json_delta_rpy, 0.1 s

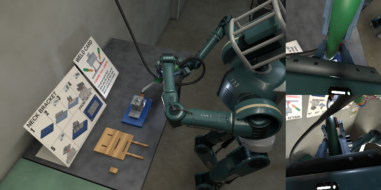R 398 -218 168, 72 67 17, -60 73 -33, 33. L 432 -195 147, 12 -38 -92, -61 70 -37, 40. Base. Camera 386 867 1117, 10 -68 -72, -99 -12 -2

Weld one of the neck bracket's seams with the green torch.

{"right": {"position": {"x": 0.6, "y": -0.1, "z": 0.0}, "grip": 0.22}, "left": {"position": {"x": 0.6, "y": -0.1, "z": 0.0}, "grip": 0.32}}
